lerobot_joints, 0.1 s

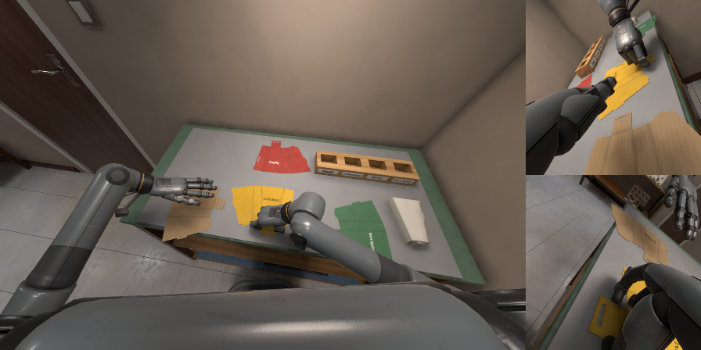R joints -2 40 -48 132 33 -61 -15, 337 -31 8, 1 0 -100, 30 95 1, 25, tips 17 18 107, 27 75 109, 6 44 65, -13 41 58. L joints -8 44 1 121 85 -79 -58, 421 249 74, 3 -16 -99, -22 96 -16, 28, tips 61 -102 74, 33 -140 100, 6 -152 102, -22 -143 98. Torso joints 666. Base. Camera 123 -3 631, 59 -2 -81, -4 -100 0
{"right_j1.pos": -1.6, "right_j2.pos": 40.2, "right_j3.pos": -48.4, "right_j4.pos": 131.5, "right_j5.pos": 33.1, "right_j6.pos": -61.2, "right_j7.pos": -15.1, "right_grip.pos": 26, "right_thumb_x.pos": 17.2, "right_thumb_y.pos": 18.0, "right_thumb_z.pos": 107.4, "right_index_x.pos": 26.6, "right_index_y.pos": 75.3, "right_index_z.pos": 108.5, "right_middle_x.pos": 5.6, "right_middle_y.pos": 44.2, "right_middle_z.pos": 65.4, "right_ring_x.pos": -13.4, "right_ring_y.pos": 41.4, "right_ring_z.pos": 58.1, "left_j1.pos": -8.4, "left_j2.pos": 44.3, "left_j3.pos": 1.1, "left_j4.pos": 120.6, "left_j5.pos": 85.0, "left_j6.pos": -79.3, "left_j7.pos": -57.6, "left_grip.pos": 29, "left_thumb_x.pos": 61.1, "left_thumb_y.pos": -101.7, "left_thumb_z.pos": 74.5, "left_index_x.pos": 33.0, "left_index_y.pos": -140.5, "left_index_z.pos": 99.6, "left_middle_x.pos": 5.6, "left_middle_y.pos": -152.4, "left_middle_z.pos": 102.0, "left_ring_x.pos": -21.7, "left_ring_y.pos": -143.0, "left_ring_z.pos": 98.2, "t1.pos": 665.7, "forward.pos": 0.0, "left.pos": 0.0, "turn_left.pos": 0.0}

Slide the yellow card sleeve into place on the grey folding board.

{"right_j1.pos": -0.3, "right_j2.pos": 40.6, "right_j3.pos": -47.5, "right_j4.pos": 132.0, "right_j5.pos": 36.6, "right_j6.pos": -63.1, "right_j7.pos": -14.8, "right_grip.pos": 11, "right_thumb_x.pos": 18.1, "right_thumb_y.pos": 22.0, "right_thumb_z.pos": 106.6, "right_index_x.pos": 26.6, "right_index_y.pos": 71.5, "right_index_z.pos": 108.1, "right_middle_x.pos": 5.6, "right_middle_y.pos": 44.2, "right_middle_z.pos": 65.2, "right_ring_x.pos": -13.3, "right_ring_y.pos": 41.5, "right_ring_z.pos": 58.0, "left_j1.pos": -8.4, "left_j2.pos": 44.3, "left_j3.pos": 1.1, "left_j4.pos": 120.6, "left_j5.pos": 85.0, "left_j6.pos": -79.3, "left_j7.pos": -57.6, "left_grip.pos": 29, "left_thumb_x.pos": 57.6, "left_thumb_y.pos": -103.6, "left_thumb_z.pos": 74.2, "left_index_x.pos": 33.0, "left_index_y.pos": -141.4, "left_index_z.pos": 98.6, "left_middle_x.pos": 5.6, "left_middle_y.pos": -152.7, "left_middle_z.pos": 101.7, "left_ring_x.pos": -21.6, "left_ring_y.pos": -144.6, "left_ring_z.pos": 97.0, "t1.pos": 665.6, "forward.pos": 0.0, "left.pos": 0.0, "turn_left.pos": 0.0}
